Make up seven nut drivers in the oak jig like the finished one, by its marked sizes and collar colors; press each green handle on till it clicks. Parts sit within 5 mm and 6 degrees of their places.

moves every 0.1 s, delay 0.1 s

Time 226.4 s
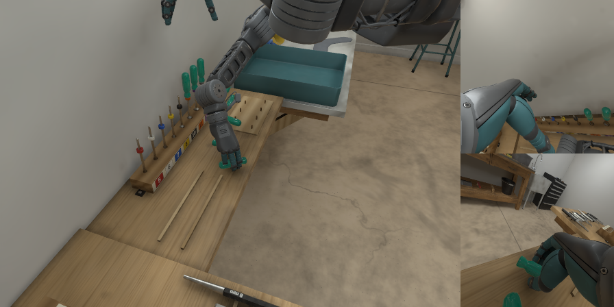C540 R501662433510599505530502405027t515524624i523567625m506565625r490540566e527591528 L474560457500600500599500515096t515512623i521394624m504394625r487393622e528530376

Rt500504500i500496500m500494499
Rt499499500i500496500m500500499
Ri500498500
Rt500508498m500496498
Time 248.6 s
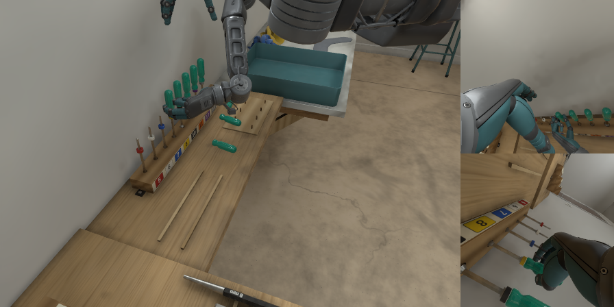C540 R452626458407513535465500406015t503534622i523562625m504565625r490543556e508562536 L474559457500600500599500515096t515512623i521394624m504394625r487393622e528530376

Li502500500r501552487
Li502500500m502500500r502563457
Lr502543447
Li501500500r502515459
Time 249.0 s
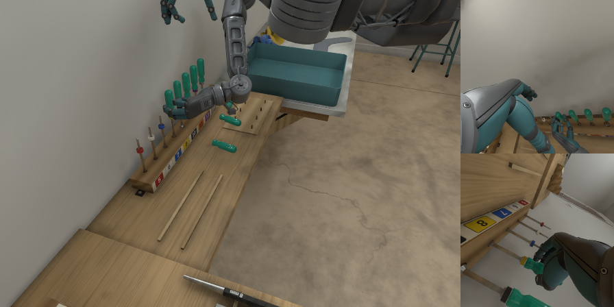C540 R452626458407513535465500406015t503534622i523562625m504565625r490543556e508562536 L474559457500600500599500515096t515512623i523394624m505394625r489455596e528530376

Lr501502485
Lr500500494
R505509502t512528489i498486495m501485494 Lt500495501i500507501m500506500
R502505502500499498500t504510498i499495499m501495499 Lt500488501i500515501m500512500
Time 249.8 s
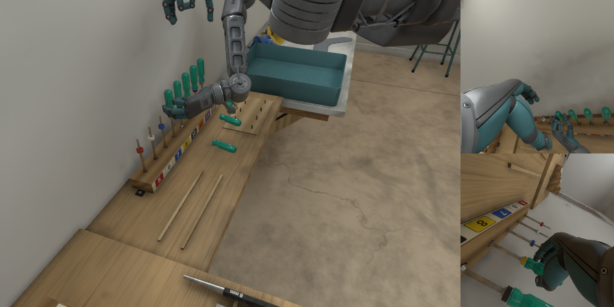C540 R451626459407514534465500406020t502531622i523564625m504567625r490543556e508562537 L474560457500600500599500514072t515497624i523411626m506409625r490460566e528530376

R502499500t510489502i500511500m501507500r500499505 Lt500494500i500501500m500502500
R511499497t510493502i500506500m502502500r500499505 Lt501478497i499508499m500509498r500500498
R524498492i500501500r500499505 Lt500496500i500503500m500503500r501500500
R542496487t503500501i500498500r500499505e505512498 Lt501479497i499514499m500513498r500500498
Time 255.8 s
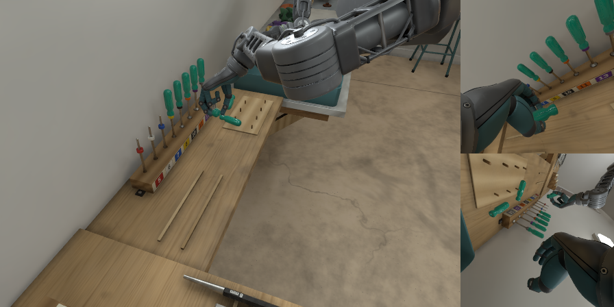C540 R514613557409515540460499408037t515521625i523573625m506573625r490541566e579534616 L487623449495596471599501486021t515472624i523435625m506437625r490457556e531551373

L489475496482539506500t500488497e500464488
L488476495483539508500t501486496i499507498m500507497e504466485
L487477494484538510500t501485496m500508497e509471480
Re497500501 L486479492486538512500t501484495i499508497e512474477
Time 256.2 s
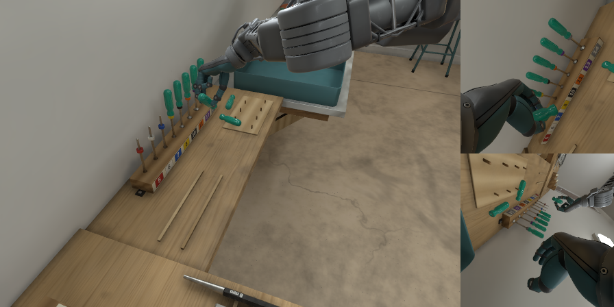C540 R514613557409515540460499408037t515521625i523573625m506573625r490541566e579534616 L482614447470587460582501442021t515472624i523436625m506436625r490457556e531540370

L484480491488539514500e518475474
L481482490490539516500e522480472
L479485489492539517500e525486470
L476488489495538518500
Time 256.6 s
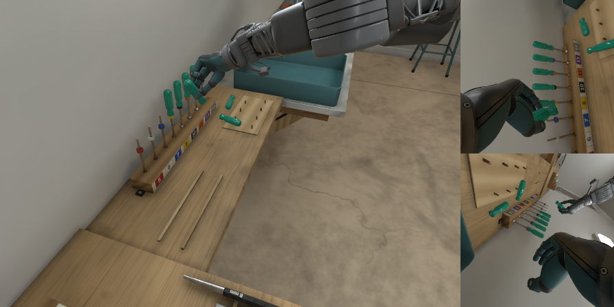C540 R514613557409515540460499408037t515521625i523573625m506573625r490541566e578534616 L472605444431568475534501406020t515471624i523436625m507436625r490457556e540529357

L472489488498539518500
L470497489500538518500
L470503489501535516500
L469510490502532515500
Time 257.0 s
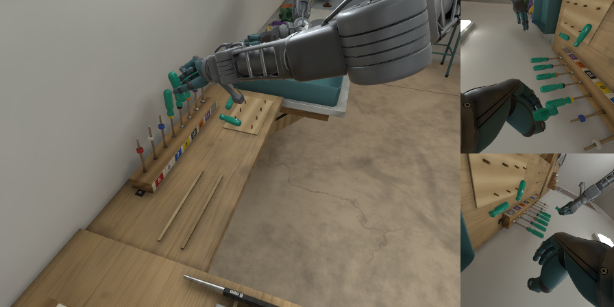C540 R514613556410515540460499409037t515521625i523573625m506573625r490541566e577534616 L460601441414549515483500401020t515471624i523436625m507436625r490457556e550540349

L469516492504531514500t501487496i499506498m499507497e502563513
L470523495506530513500t500490498i500505499m499506498e490555527
L477523501506523510500e483538531
L485520504504513506500m500506498
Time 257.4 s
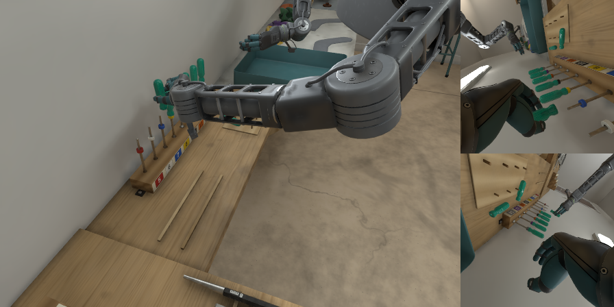C540 R514613557410515540460499409037t515521625i523573625m506573625r490541566e578534616 L449609440420532550447499415021t515472624i524436625m506437625r490457556e547561357

L493512504502505502500t500489497
hold
L499500500500500500500
hold
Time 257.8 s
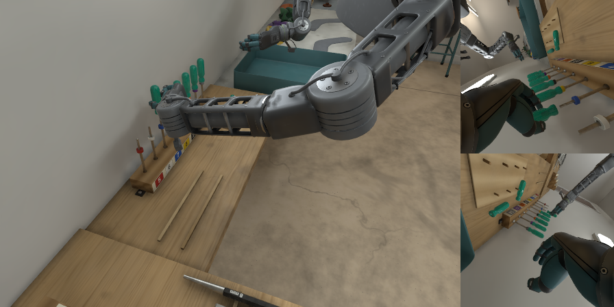C540 R514613557410515540460499409037t515521625i523573625m506573625r490541566e578534616 L447612441422529555443500418021t515472624i524436625m506436625r490457556e545564361

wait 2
L500502501
L500504501
L500506501
L500506500
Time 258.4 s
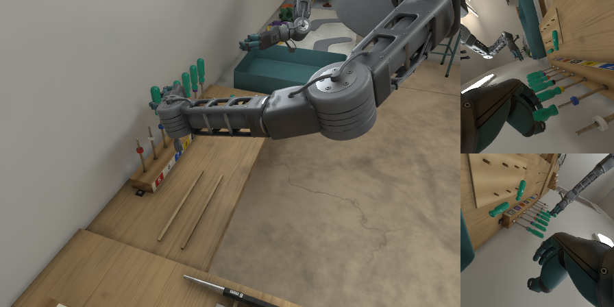C540 R514613557410515540460499409037t515521625i523573625m506573625r490541566e578534616 L447613442422530555443500418021t515472624i524436625m506436625r490457556e545564361

L500507500
L500507501
hold
L500501500
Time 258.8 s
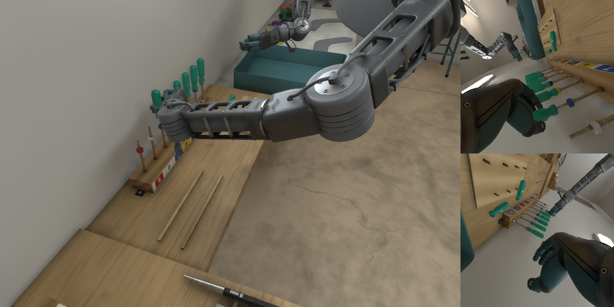C540 R514613557410515540460499409037t515521625i523573625m506573625r490541566e578534616 L447616442422529555443500418021t515472624i524436625m506436625r490457556e545566362

L500500499
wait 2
L500504500501500500500t502481494i498509497m500509496
L500508499t503472490i498514495m499514494
L500513500501500501500
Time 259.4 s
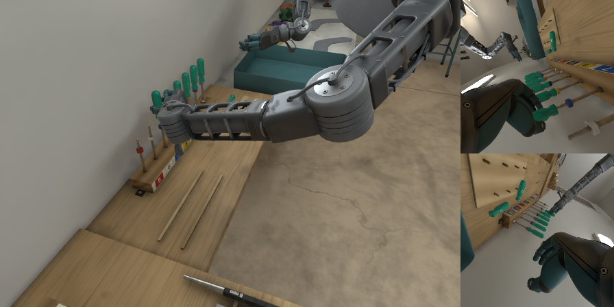C540 R514613557410515540460499409037t515521625i523573625m506573625r490541566e578534616 L447617441422529555443500418020t515471624i524436625m506437625r490457556e545567363

L500515500t503472489i498515495m499515493
L501516500500500500500
L502516499
L502516498499500499500
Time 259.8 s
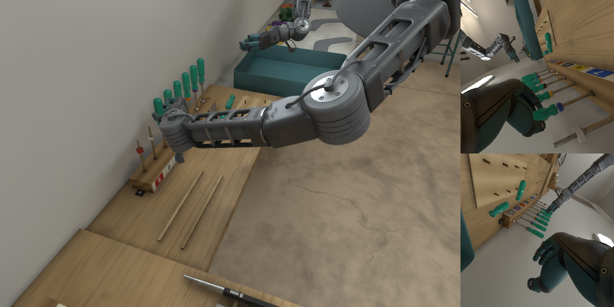C540 R514613557410515540460499409037t515521625i523573625m506573625r490541566e578534616 L447622441422528555443500418019t515471624i524436625m506437625r490457556e545570365

L503518498498500498500t504470489i498515495m499515493
L505520497t506466486i498517494m499517492
L506521497t507462483i498519493m500519491
L506520497497500498500t510461482
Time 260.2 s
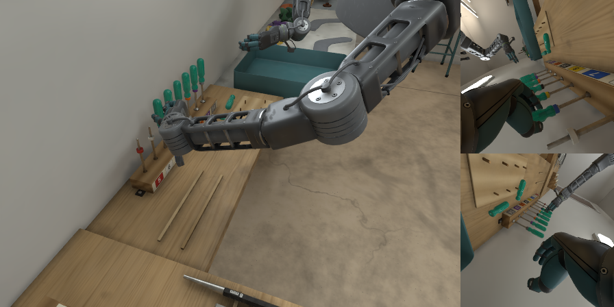C540 R514613557409515540460499409037t515521625i523573625m506573625r490541566e578534616 L447625441422528555442501418018t508470623i523436625m505437625r490457556e545571366

L506520497t511461482
hold
hold
L506519497
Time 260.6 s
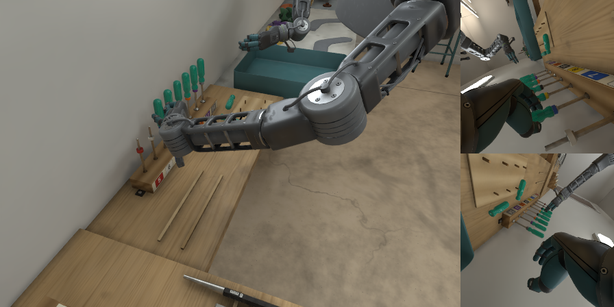C540 R514613557409515540460499409037t515521625i523573625m506573625r490541566e578534616 L447625442422529556442501418018t506470623i523436625m509437625r490457556e545571367

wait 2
L502510499498500499500t507479494i499510497m498510496
L500502501t501500500i500501500m500501500
L499500501499500500500t500502500i500498500m500498500
L499500500499500500500t500504500i500496500m501496500
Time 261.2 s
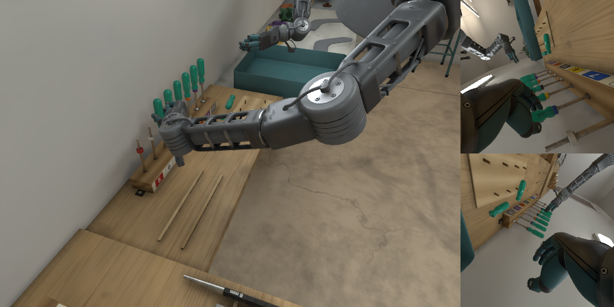C540 R514613557410515540460499409037t515521625i523573625m506573625r490541566e578534616 L447625442422530555442501418022t506473623i524435625m508436626r490457556e544571367

Lt502509500i500489500m500489499r500501502
L502500499t506516500i500483500m499484499r500502506
L511498495t507512501i500489500m498488500r500503507
L521496491499499499500t506506501r500502506
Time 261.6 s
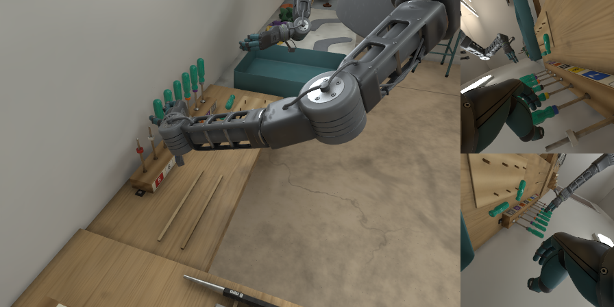C540 R514613557410515540460499409037t515521625i523573625m506573625r490541566e578534616 L448625441422530555442501418050t511486624i524420625m508421625r490459561e545571365

L531495494497491496500m499500501r500501504
L537496501495482492500r500500503
L539497509495475488500t501499500
L535497514495470485500
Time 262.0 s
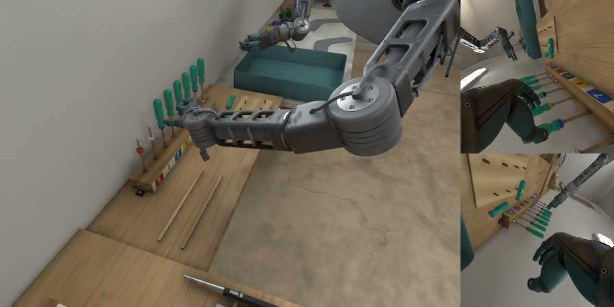C540 R514613557409515540460499408037t515521625i523573625m506573625r490541566e578534616 L461624440416541536461501408051t514486624i524420625m507421626r490460565e556565352

L530498519496466483500
L526500522498464482500e480477506
L524503522500463481500
L522505522502462479500
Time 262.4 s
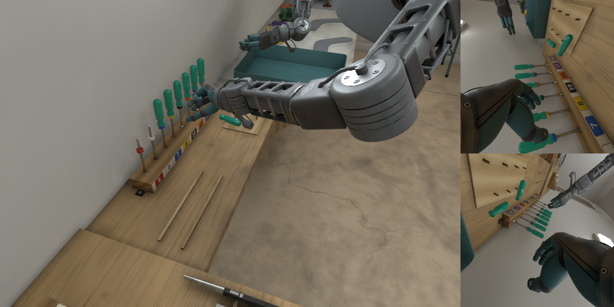C540 R514613557409515540460499409037t515521625i523573625m506573625r490541566e578534616 L473625447422562495508502400050t515486624i524420625m507421626r490460566e550557353

L519504522504461480500
L516503521507461481500e478521534
L515504521509462482500e482523535
L513505519512462484500e487525535
